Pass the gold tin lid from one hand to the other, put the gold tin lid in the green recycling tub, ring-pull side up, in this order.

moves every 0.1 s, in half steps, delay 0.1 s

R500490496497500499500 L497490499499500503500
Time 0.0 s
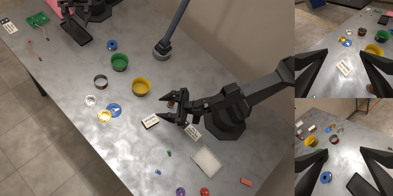C563 R451711433513567427401517499066 L538712343418554516521503598066

R502492489498500497500 L481494500500496504500
R506494480500498493500 L457500504504492507500
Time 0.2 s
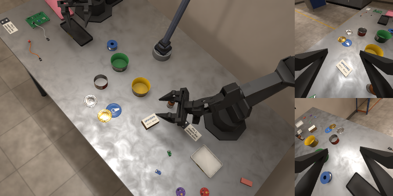C563 R451711433513567427402518498066 L538712343417554516521503598066

R512496466503496486500 L423512507506486506500
R517494456504494481500 L394520509506478506500
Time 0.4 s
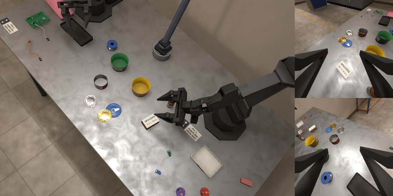C563 R452712432516567428402520498066 L534714344417553515519502598066

R522494450504492476500 L377532508506472501500
R525492446504492473500 L371542510504468495500
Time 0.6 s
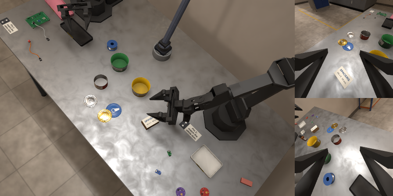C563 R453712428521568430404526497066 L524717345416553510512501599066

R524492449504492476500 L381548508503466491500
R522494453503494479500 L398546508502468489500
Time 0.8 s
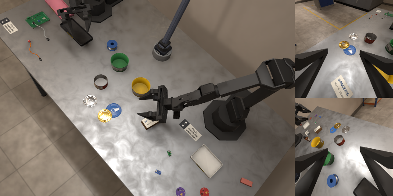C563 R455713425527568432406533495066 L515722346417556503503500600066

R519494456502494482500 L413542509501474490500
R521494458502494482500 L417542508501476487500
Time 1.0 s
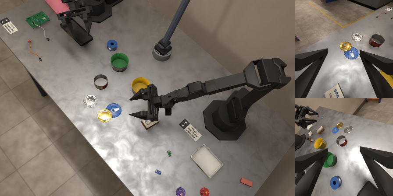C563 R457713422532567433408538494066 L508727346420560497496499600066

R522496453503494479500 L408554509502474482500
R523498447504494476500 L397568510504470476500
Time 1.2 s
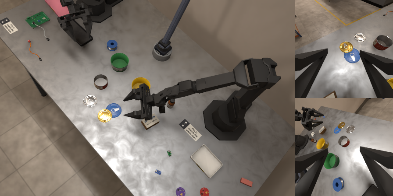C563 R458714419536567435410543494066 L502732347423563491490501599066

R527498442504492473500 L392580513512466471500
R526496445504492473500 L400578515516466473500
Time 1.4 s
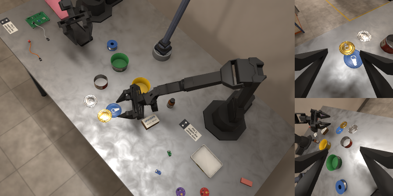C563 R460715415542565437413549493066 L494739348430570486481501598066

R523494452503492479500 L420560513515476479500
R519492464501494483500 L444538510511484488500
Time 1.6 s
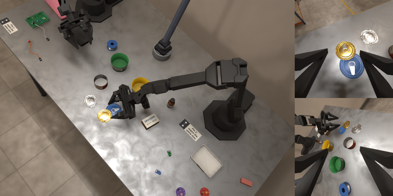C563 R462716411548564439417555493066 L487746349437576483474500596066

R513490475 L466512506507492496500
hold
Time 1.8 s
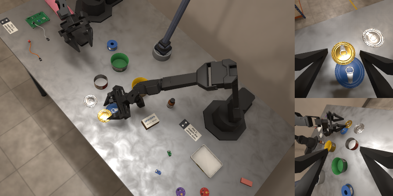C563 R463716409551563441419558492066 L485750349440578483471498596066

hold
L488482503
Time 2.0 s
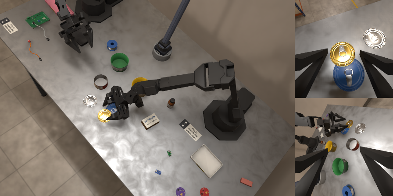C563 R463716409551562441419559492066 L484750349441579483470498595066

L486484500503496505500
L483490492509486506500
L481496486514478507500
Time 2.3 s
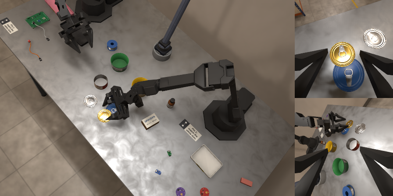C563 R463716409551562441419559492066 L484750349441579483469497595066

L481500481514476507500
L482500483510482505500
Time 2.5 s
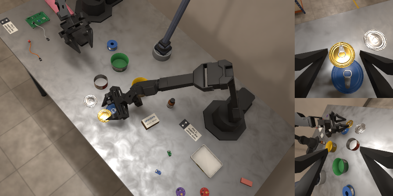C563 R463716409551562441419559492066 L483752348441579483463493593066

L485498488
L487494494
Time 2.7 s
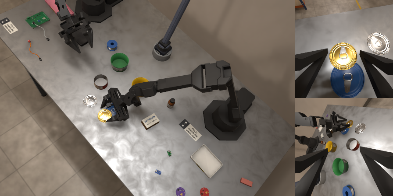C563 R463716409551562441419559492066 L483753347442580482459490590066

hold
hold
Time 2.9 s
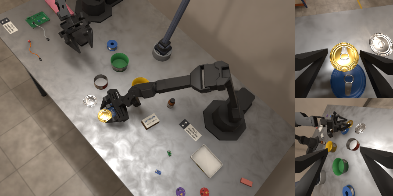C563 R463716409551562441419559492066 L483754347443580482458490590066

hold
R503486493
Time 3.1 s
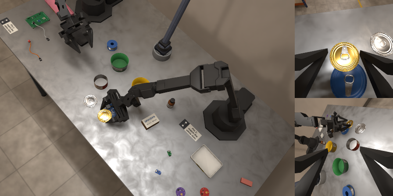C563 R463716409551562441419559492066 L483755347443580482458490590066

L487482499
L491488504500500504500
L491490508
L490492514499504503500
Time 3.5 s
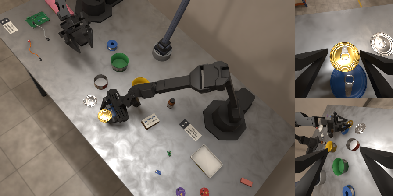C563 R463716409551562441419559492066 L483755347443580482457490590066

L490492518497508502500
L492494517493516500500
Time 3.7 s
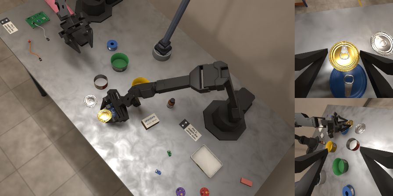C563 R463716409551562441419559492066 L483755347443580482458491590066

L494496516490518499500
L494498513492516498500
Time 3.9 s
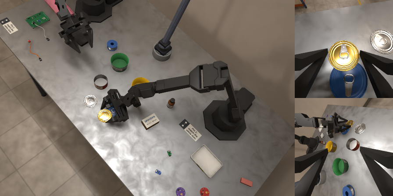C563 R463716409551562441419559492066 L483756348443580482462494592066

L495498510494510499494
hold
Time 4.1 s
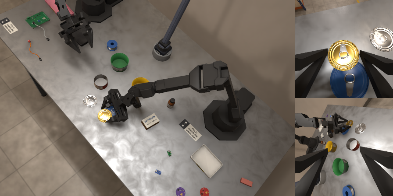C563 R463716409551562441419559492066 L483756348443581482465496593065

hold
L495498508498504501490
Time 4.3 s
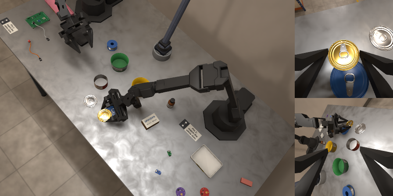C563 R463716409551562441419559492066 L483756348443581482465496594064

hold
hold
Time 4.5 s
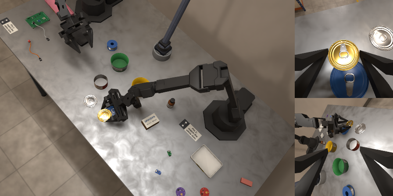C563 R463716409551562441419559492066 L483756348443580482465496594064

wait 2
R510488479500498493497 L495474510
R518490462502494484491 L494450513499504503500
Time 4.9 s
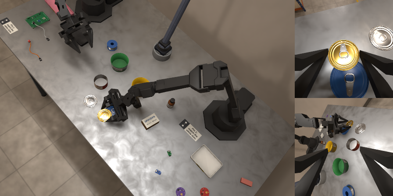C563 R463716408551562441420559492063 L483756348443581482465496594064

R529494441506492472500 L498414523498506508500
R534498428506488465494 L499376536498510518500
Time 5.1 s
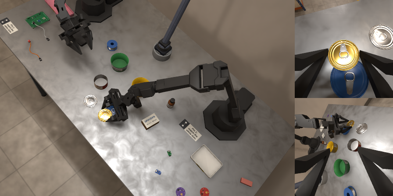C563 R465717405556560443424564492057 L484755349445582483466497594064

R539498420508488461500 L500348552496514531500
R542496418509488459494 L506346565493520538500
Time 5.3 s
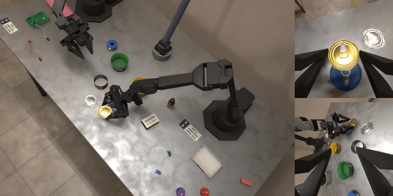C563 R467718399564556447431572492051 L484746352440578484469496595064

R546494416511488457500 L512356573490524544500
R546494416509486459495 L514368577489526545500
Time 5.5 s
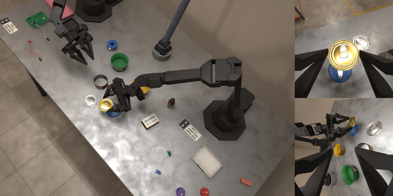C563 R470719393572550451440579493045 L485736357432572485474495596064

R543496415509486459500 L513388572489526543500
R542496418507486460497 L515410564491524537500
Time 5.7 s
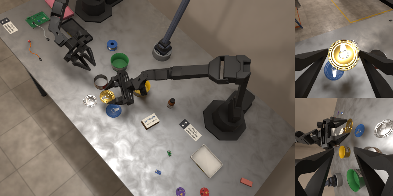C563 R474720386578543456449586494040 L486729363424564488480494598064

R535494432507490467500 L513430549491522530500
R528492451504492473500 L511446536492518522500
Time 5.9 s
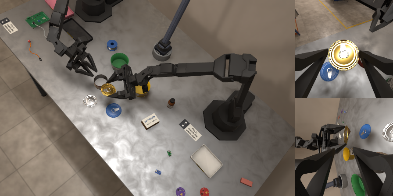C563 R476721380584536459458591495037 L488726368419557491485494599064

R518486469 L507456522
hold
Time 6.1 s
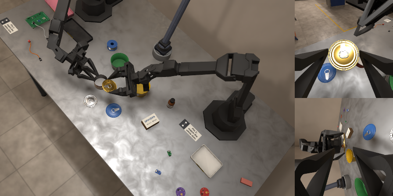C563 R478722378586533461463593496037 L488724370417555493490496599064

hold
L499466503501502509500
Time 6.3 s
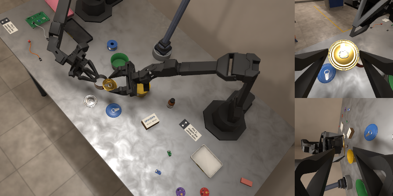C563 R478722377587532462464593496037 L488724370417555494490497599064

hold
hold
